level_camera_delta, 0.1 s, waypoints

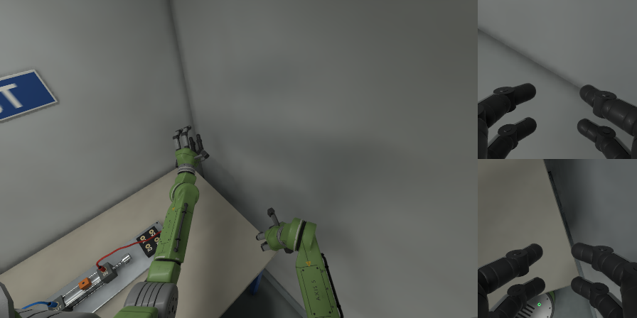R 110 752 313, -20 91 38, 88 0 47, 26, tips 18 -21 146, 18 21 146, -18 21 146, -18 -20 146. L -191 538 627, -5 -18 98, 45 87 18, 40, tips 18 28 147, 18 -28 147, -18 -28 146, -18 28 146. Base. Camera 871, 0 73 68, 100 0 0

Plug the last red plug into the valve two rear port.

R499500500500500500501t500500500i500500500m500500500r500500500 L574511487482528513499t500500500i500500500m500500501r500500500 B500500500
